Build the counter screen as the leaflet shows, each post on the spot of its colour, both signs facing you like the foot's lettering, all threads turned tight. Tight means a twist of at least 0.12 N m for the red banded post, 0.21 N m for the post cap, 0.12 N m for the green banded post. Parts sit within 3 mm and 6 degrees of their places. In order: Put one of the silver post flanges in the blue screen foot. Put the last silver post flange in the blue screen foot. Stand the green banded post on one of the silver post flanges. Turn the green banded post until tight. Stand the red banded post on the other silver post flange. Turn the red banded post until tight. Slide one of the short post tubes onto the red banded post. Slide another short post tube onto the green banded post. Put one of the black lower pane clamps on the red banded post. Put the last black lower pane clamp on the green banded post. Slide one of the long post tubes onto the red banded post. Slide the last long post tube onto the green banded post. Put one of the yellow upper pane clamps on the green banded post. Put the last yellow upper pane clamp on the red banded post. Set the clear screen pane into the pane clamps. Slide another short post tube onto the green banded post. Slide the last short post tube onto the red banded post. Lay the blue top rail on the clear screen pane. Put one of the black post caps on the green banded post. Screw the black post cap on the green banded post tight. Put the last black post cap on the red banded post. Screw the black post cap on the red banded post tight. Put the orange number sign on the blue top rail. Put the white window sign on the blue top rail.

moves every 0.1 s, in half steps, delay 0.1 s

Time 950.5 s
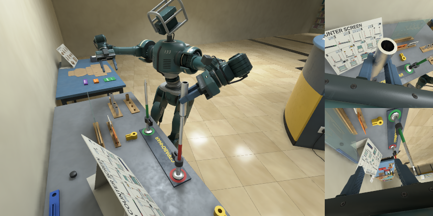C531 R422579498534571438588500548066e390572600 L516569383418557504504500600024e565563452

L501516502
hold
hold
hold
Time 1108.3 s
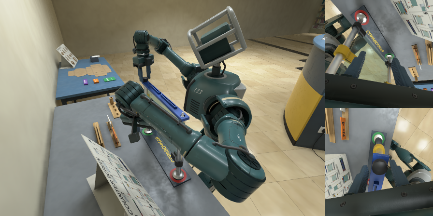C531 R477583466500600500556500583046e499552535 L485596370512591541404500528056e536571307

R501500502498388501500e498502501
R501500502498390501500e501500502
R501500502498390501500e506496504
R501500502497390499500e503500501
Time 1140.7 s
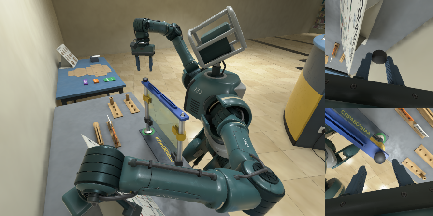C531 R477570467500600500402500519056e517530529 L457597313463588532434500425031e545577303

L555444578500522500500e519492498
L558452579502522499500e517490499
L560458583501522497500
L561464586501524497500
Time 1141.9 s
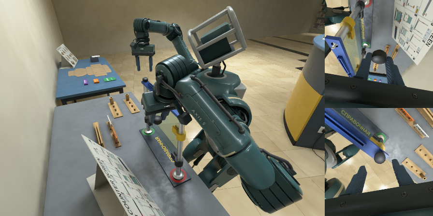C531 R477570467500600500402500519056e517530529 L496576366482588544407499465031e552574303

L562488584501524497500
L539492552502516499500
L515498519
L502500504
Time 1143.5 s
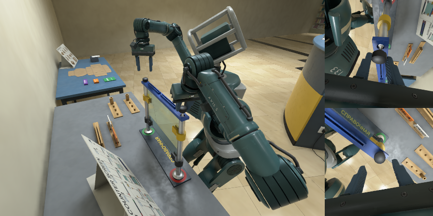C531 R477570467500600500402500519056e517530529 L518579384490588547402501479031e554571303

L500514500
L500520500
hold
L501520497
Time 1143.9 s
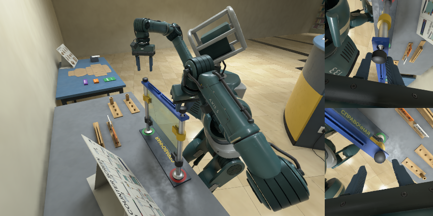C531 R477570467500600500402500519056e517530529 L518579385489587549402500478031e555573303

hold
hold
L501502497
L499484498
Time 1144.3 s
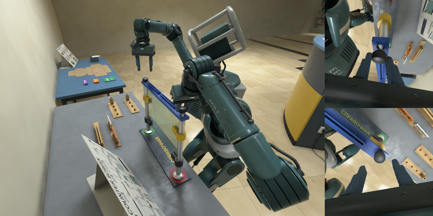C531 R477570467500600500402500519056e517530529 L518580385489587549402500478031e555573303

L496470500
L490464502e493472508
L472478495
L451492489
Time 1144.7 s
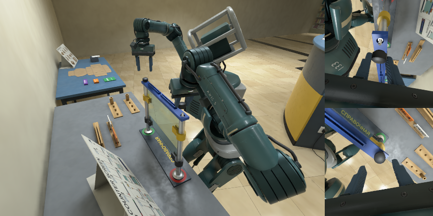C531 R477570467500600500402500519056e517530529 L516574385490588547402501479031e552568304

L441500485
L443502486
L466502493
L488500499
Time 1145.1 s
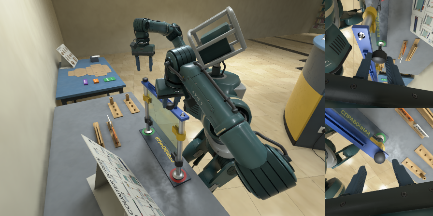C531 R477570467500600500402500519056e517530529 L505574382491588547402501479031e548567305

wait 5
L502500499
hold
hold
hold
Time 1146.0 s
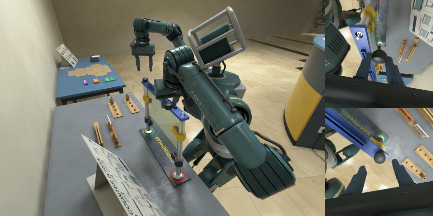C531 R477570467500600500402500519056e517530529 L505574382490588547402501479031e548566306

L523504503
L547508507
L559508508499500503500
L554508508
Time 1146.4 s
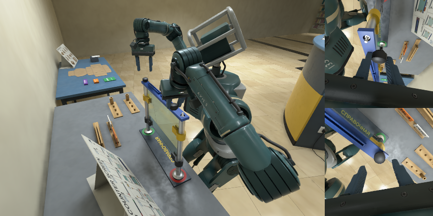C531 R477570467500600500402500519056e517530529 L511575383490588547402500478031e550568305

L538512507
L521514503
L509514500
L502514499
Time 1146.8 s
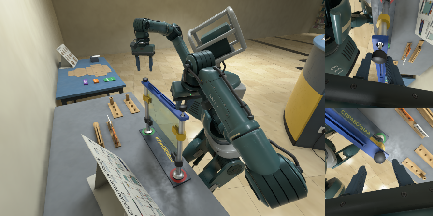C531 R477570467500600500402500519056e517530529 L518577384489588547402499479031e554571303

L500514500
L500514500
L500514500
L500518500
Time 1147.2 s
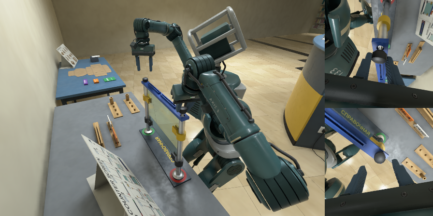C531 R477570467500600500402500519056e517530529 L518579384489587547402499478031e555573303

L500520500
hold
hold
hold
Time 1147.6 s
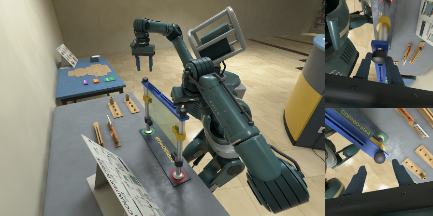C531 R477570467500600500402500519056e517530529 L518581384489587548402500479031e555574303

L500506500497500499524
hold
hold
hold
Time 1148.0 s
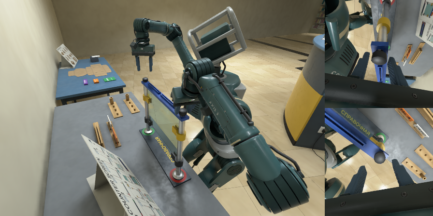C531 R477570467500600500402500519056e517530529 L518582384489588547402500478045e555574303

hold
hold
L500498500497500499500
L498498501488500497500e488470508
L498496501476500496500
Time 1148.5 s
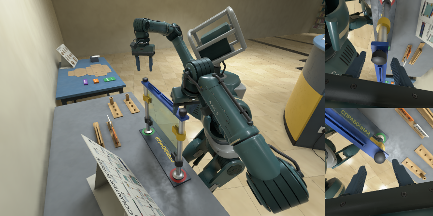C531 R477570467500600500402500519056e517530529 L518582384490588546402500479055e555573303

L500496500468500493500
L500498500466500493500
L499500498466500493500
L499502498466500493500
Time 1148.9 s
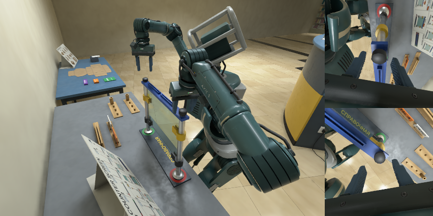C531 R477570467500600500402500519056e517530529 L518581384494596527402500479055e548562307

L500506500466500493500
L498506501471500494500
L500504500480500496500
hold
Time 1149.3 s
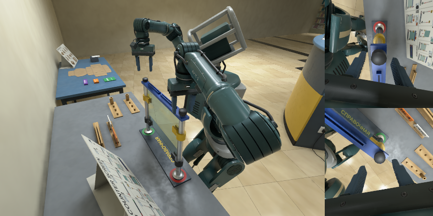C531 R477570467500600500402500519056e517530529 L518582384499600503402499479055e540551314

hold
hold
L498500501500456500496e515490500
L498500501500412500500
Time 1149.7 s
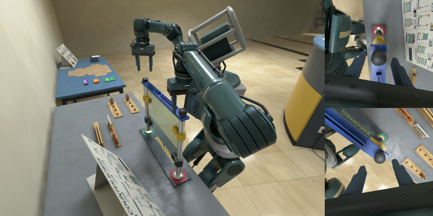C531 R477570467500600500402500519056e517530529 L518582384499600500402499479055e539550315

L500500500500394500496
L500500500501392502496
L500500500501392502500e511496500
L500500500500392500500e500500500
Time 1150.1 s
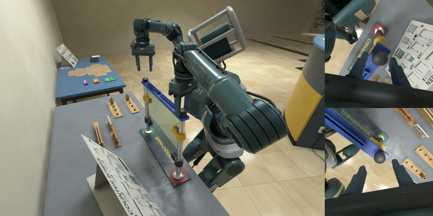C531 R477570467500600500402500519056e517530529 L518582384499600500440499420047e544547316

L500500500500392500500e496502500
L500500500498392501500
L500500500498392501500e500500500
L500500500500392500500
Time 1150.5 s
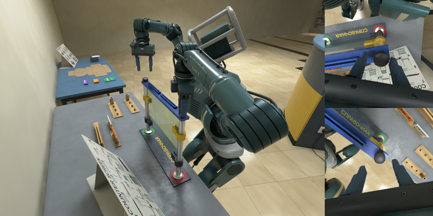C531 R477570467500600500402500519056e517530529 L518582384499600499515500401047e544546316

L499500498501392502500e499502498
L500500500501400502500
L500500500500436500500e497502499
hold
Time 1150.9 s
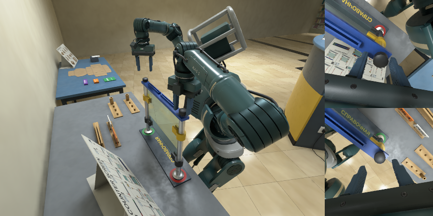C531 R477570467500600500402500519056e517530529 L518582384499600499580501440047e544546316

L500500500
L500500500500500500500
hold
L502500499
L502502495
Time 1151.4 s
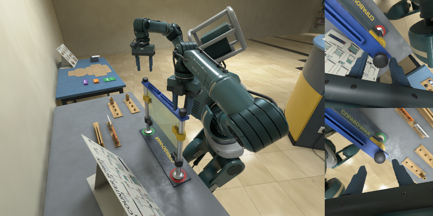C531 R477570467500600500402500519056e517530529 L518582384499600499586500449047e544546316

L505502491502500499500
hold
L501500497
hold
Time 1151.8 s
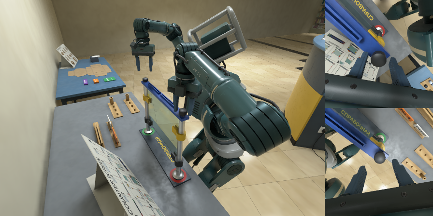C531 R477570467500600500402500519056e517530529 L519582382499600500586500449047e544548315

L500500500500500500496
hold
L500500500500500500496
hold
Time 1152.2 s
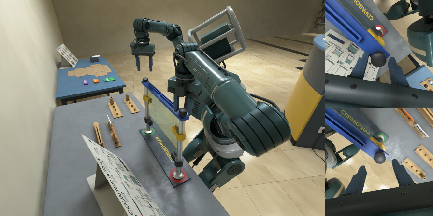C531 R477570467500600500402500519056e517530529 L519582382499600500586500449039e544548315

L500500500500500500496
hold
L500500500500500500496
hold
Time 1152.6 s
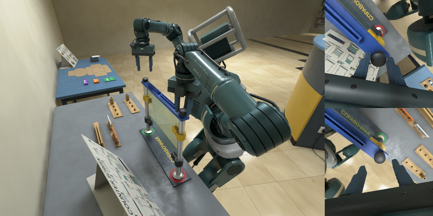C531 R477570467500600500402500519056e517530529 L518582383499600500586501449032e544548315

L502500499500500500496
hold
L502500499500500500496
hold
L500500500500524500500
L500500500500566500500
L500500500502598499500
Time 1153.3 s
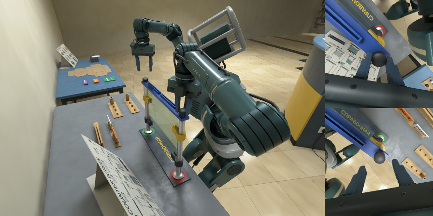C531 R477570467500600500402500519056e517530529 L518582383499600500583500444031e544548315

L500500500502608499500e479514498
L500500500502608499500
L501500502500608500500
L501500502502608499500
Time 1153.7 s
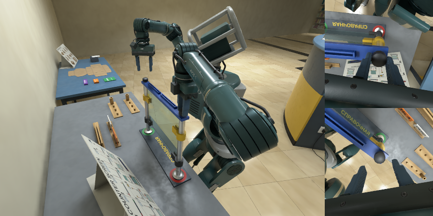C531 R477570467500600500402500519056e517530529 L518582383500600500522500402031e539551314

L501500502502608499500e479514498
L501500502502608499500
L501500502502608499500
L501500502502608499500
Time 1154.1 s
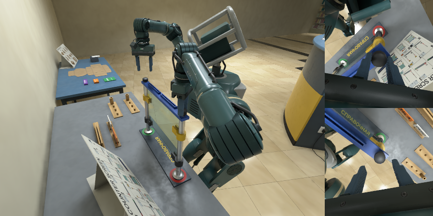C531 R477570467500600500402500519056e517530529 L518582383500600500446500416031e534554315

L503500501502608499500e479516503
L503500501502608499500
L503500501502608499500
L503500501501608497500
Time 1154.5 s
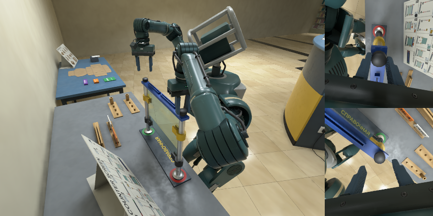C531 R477570467500600500402500519056e517530529 L518582383499600500402499480031e528558315

L503500501501608497500e486510502
L502500499501606497500e496504500
L502500499502608499500e500502500
L502500499500608500500e504498498
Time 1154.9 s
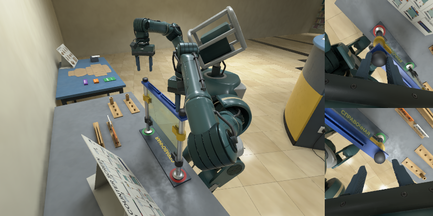C531 R477570467500600500402500519056e517530529 L519583383500600500417500556031e525561316

L502500499500608500500e500500500
L502500499502608499500e498502501
L502500499501608497500e502500499
L502500499500608500500e500500500
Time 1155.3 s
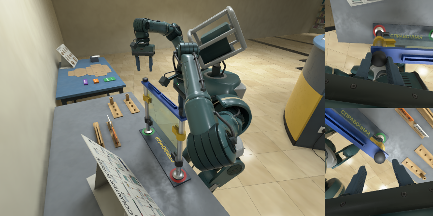C531 R477570467500600500402500519056e517530529 L519583383500600500482500598031e524561316

L502500499502608499500e500502500
L502500499502608499500e504500498
L502500499502608499500e497506499
L500500500502584499500
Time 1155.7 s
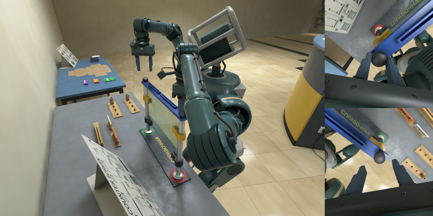C531 R477570467500600500402500519056e517530529 L519583383500600499557501582031e525561316

L502500499502542499500
L502500499502512499515
hold
hold
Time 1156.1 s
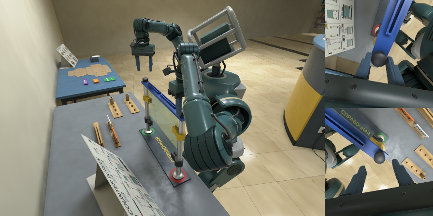C531 R477570467500600500402500519056e517530529 L519583383499600500584501554036e523563316

hold
L498500501500476500500
L501500502500432500500e521482497
L501500502498402501500
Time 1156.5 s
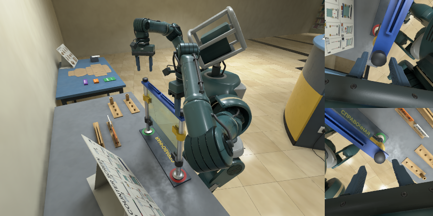C531 R477570467500600500402500519056e517530529 L519583383500600500581500559046e523563316

L503500501498392501500e531476495
L501500502500390500500
L499500503500390500500
L498500501500390500500e525482497
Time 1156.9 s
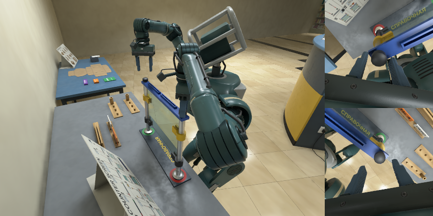C531 R477570467500600500402500519056e517530529 L519583383500600500518500598046e529558315

L498500501500390500500
L500498500498392501500e526480499
L500500500498392501500
L499500503500390500500e525480502
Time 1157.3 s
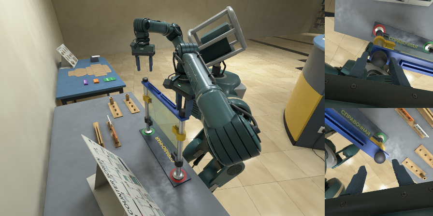C531 R477570467500600500402500519056e517530529 L519583383500600500441500581046e535554315

L498500501500390500500
L498500501500390500500
L500500500499392498500e525484502
L499500498499392498500
